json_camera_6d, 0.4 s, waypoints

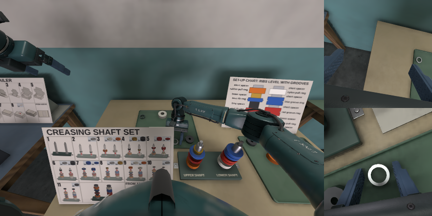R 70 177 586, -7 96 29, -98 -11 14, 48. L -409 -133 400, 0 19 98, 100 0 0, 110. Base. Head 0 41. Camera 1362, 0 -75 -66
{"right": {"position": [0.070, 0.177, 0.586], "rotation": [-0.170, 0.273, -0.947, -0.983, -0.115, 0.143], "gripper": 0.048}, "left": {"position": [-0.409, -0.133, 0.400], "rotation": [0.003, -0.983, 0.186, 1.000, 0.003, 0.000], "gripper": 0.110}, "base": [0.000, 0.000, 0.000], "head": [-0.001, 0.721]}

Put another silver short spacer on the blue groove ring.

{"right": {"position": [0.070, 0.178, 0.586], "rotation": [-0.170, 0.274, -0.947, -0.983, -0.115, 0.143], "gripper": 0.026}, "left": {"position": [-0.409, -0.133, 0.400], "rotation": [0.003, -0.983, 0.186, 1.000, 0.003, 0.000], "gripper": 0.110}, "base": [0.000, 0.000, 0.000], "head": [-0.001, 0.721]}
